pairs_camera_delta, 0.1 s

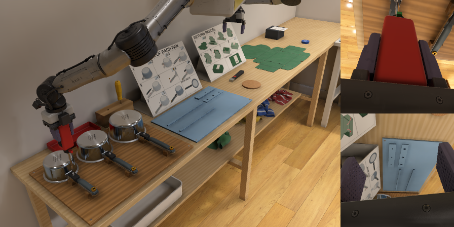R 367 -481 1909, -2 92 40, 91 18 -38, 94. L -379 70 1162, 5 85 52, 66 -42 63, 42. Base. Camera 865, -4 -86 -51

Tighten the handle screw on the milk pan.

R: position x=+0 y=+0 z=+0 | L: position x=-1 y=+2 z=+0 rotation rx=-0.2 ry=-0.1 rz=+0.1 grip=-10 | base forward=+0 left=+0 turn_left=+0.0
